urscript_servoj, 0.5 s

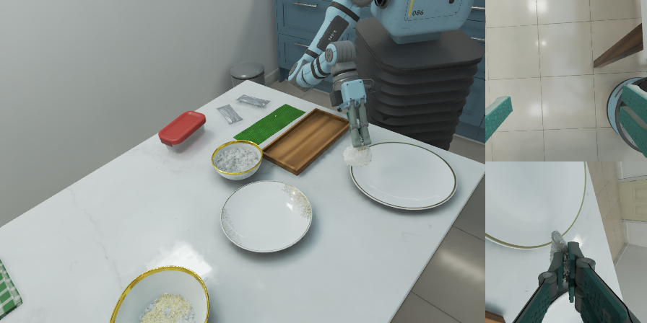R joints 17 38 124 40 -89 102, 470 -297 891, 68 12 -72, 71 14 69, 3. L joints 50 9 74 21 -111 136, 543 220 851, 22 -21 -95, -74 -67 -2, 120. Torso joints 258. Camera 1148 -535 1445, -75 -8 -65, 0 99 -12
servoj([0.2938, 0.6588, 2.1621, 0.6904, -1.5562, 1.7823]) # right
rq_move(248) # right
servoj([0.8655, 0.1499, 1.2988, 0.3581, -1.9370, 2.3684]) # left
rq_move(0) # left
set_torso([0.258])

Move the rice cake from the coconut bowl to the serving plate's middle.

servoj([0.3575, 0.4886, 2.0324, 0.7881, -1.5556, 1.4157]) # right
rq_move(241) # right
servoj([0.8654, 0.1504, 1.2987, 0.3595, -1.9370, 2.3685]) # left
